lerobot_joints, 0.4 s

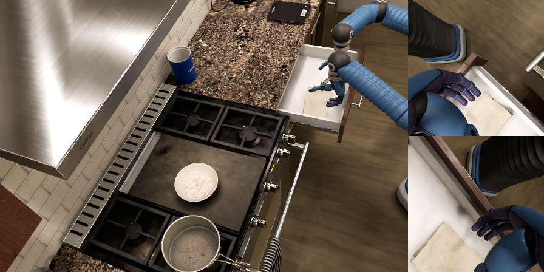R joints 61 79 -30 117 102 -107 -102, 576 -538 932, 46 -24 -85, -61 61 -50, 95, tips 15 -14 141, 23 96 143, 6 96 142, -10 97 137. L joints 113 -12 -86 64 -78 92 30, 714 -407 971, 38 -50 -78, 55 -55 63, 90, tips 15 11 143, 23 -93 142, 6 -94 142, -11 -94 137. Torso joints 207. Camera 1418 565 2310, -9 -61 -79, -92 36 -17
{"right_j1.pos": 61.4, "right_j2.pos": 78.7, "right_j3.pos": -29.7, "right_j4.pos": 117.2, "right_j5.pos": 101.6, "right_j6.pos": -106.6, "right_j7.pos": -102.2, "right_grip.pos": 82, "right_thumb_x.pos": 15.4, "right_thumb_y.pos": -13.8, "right_thumb_z.pos": 141.4, "right_index_x.pos": 23.1, "right_index_y.pos": 96.0, "right_index_z.pos": 142.6, "right_middle_x.pos": 6.1, "right_middle_y.pos": 96.5, "right_middle_z.pos": 142.2, "right_ring_x.pos": -10.3, "right_ring_y.pos": 96.5, "right_ring_z.pos": 137.5, "left_j1.pos": 112.7, "left_j2.pos": -12.4, "left_j3.pos": -85.9, "left_j4.pos": 64.4, "left_j5.pos": -77.7, "left_j6.pos": 92.4, "left_j7.pos": 30.1, "left_grip.pos": 77, "left_thumb_x.pos": 14.8, "left_thumb_y.pos": 11.2, "left_thumb_z.pos": 143.1, "left_index_x.pos": 23.0, "left_index_y.pos": -93.2, "left_index_z.pos": 142.3, "left_middle_x.pos": 6.0, "left_middle_y.pos": -93.6, "left_middle_z.pos": 142.2, "left_ring_x.pos": -10.8, "left_ring_y.pos": -94.1, "left_ring_z.pos": 137.1, "t1.pos": 207.3}

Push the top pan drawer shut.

{"right_j1.pos": 65.2, "right_j2.pos": 80.0, "right_j3.pos": -29.9, "right_j4.pos": 122.6, "right_j5.pos": 103.5, "right_j6.pos": -104.8, "right_j7.pos": -99.0, "right_grip.pos": 71, "right_thumb_x.pos": 15.1, "right_thumb_y.pos": -7.1, "right_thumb_z.pos": 141.8, "right_index_x.pos": 23.0, "right_index_y.pos": 89.3, "right_index_z.pos": 142.6, "right_middle_x.pos": 6.1, "right_middle_y.pos": 88.2, "right_middle_z.pos": 142.2, "right_ring_x.pos": -10.3, "right_ring_y.pos": 88.2, "right_ring_z.pos": 137.5, "left_j1.pos": 115.7, "left_j2.pos": -4.7, "left_j3.pos": -86.8, "left_j4.pos": 71.7, "left_j5.pos": -74.7, "left_j6.pos": 89.7, "left_j7.pos": 28.9, "left_grip.pos": 75, "left_thumb_x.pos": 14.8, "left_thumb_y.pos": 9.7, "left_thumb_z.pos": 141.1, "left_index_x.pos": 23.0, "left_index_y.pos": -92.1, "left_index_z.pos": 142.3, "left_middle_x.pos": 6.1, "left_middle_y.pos": -93.3, "left_middle_z.pos": 142.2, "left_ring_x.pos": -10.8, "left_ring_y.pos": -93.3, "left_ring_z.pos": 137.1, "t1.pos": 206.2}
